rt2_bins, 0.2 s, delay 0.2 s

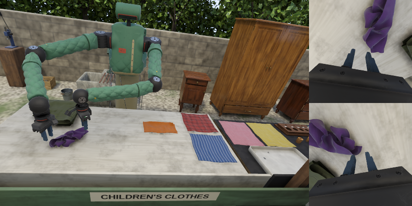R 920 -393 892, 0 0 -100, 97 -25 0, 30. L 834 -217 910, -1 0 -100, -84 -55 0, 33. Base. Camera 1654 65 1565, -86 14 -48, 9 99 12

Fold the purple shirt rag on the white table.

0 128 129 125 128 128 128 186 128 124 125 128 128 129 179 128 128 128
